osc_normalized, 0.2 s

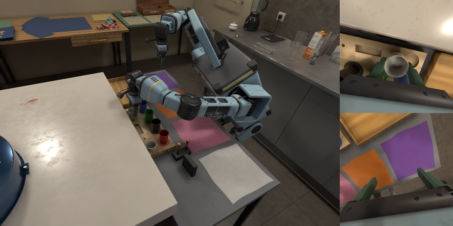R 419 -271 1007, 0 0 -100, 0 -100 0, 110. L 647 54 877, 9 3 -100, 23 -97 -1, 56. Base. Camera 726 918 1604, -25 -72 -65, -96 27 7

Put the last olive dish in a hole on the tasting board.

[0.000, 0.000, 0.000, 0.000, 0.000, 0.000, -1.00, 0.030, -0.126, -0.012, 0.000, 0.000, 0.000, 0.09, 0.000, 0.000, 0.000]
